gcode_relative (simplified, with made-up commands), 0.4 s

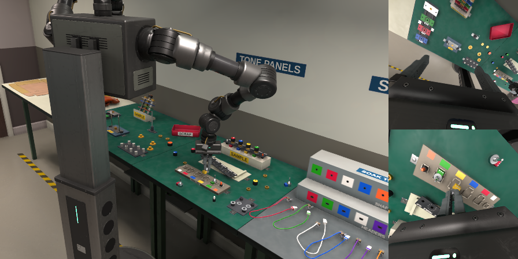R 262 -353 76, 0 0 -100, -49 87 0, 7. L 563 385 522, 0 0 -100, 0 -100 0, 110. Base. Camera -901 -885 778, 82 43 -38, 47 -88 3

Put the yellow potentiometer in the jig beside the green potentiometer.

T1 G91 G1 X-0.1 Y-0.2 Z-1.3 A0.0 B0.0 C3.0 S0.2
